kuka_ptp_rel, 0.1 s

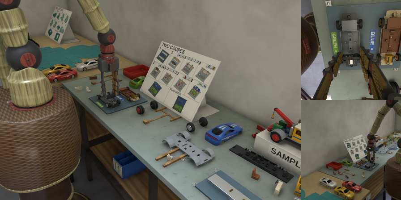R joints 0 -7 43 118 0 27 91, 388 -1 71, -1 0 -100, 100 -1 -1, 45. Torso joints 192. Base. Camera -158 -1096 647, 52 72 -46, 81 -58 1

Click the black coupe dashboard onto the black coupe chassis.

PTP_REL {A1 0.01, A2 0.21, A3 0.17, A4 -0.10, A5 -0.01, A6 -0.27, A7 0.00}
GRIP(26.7)
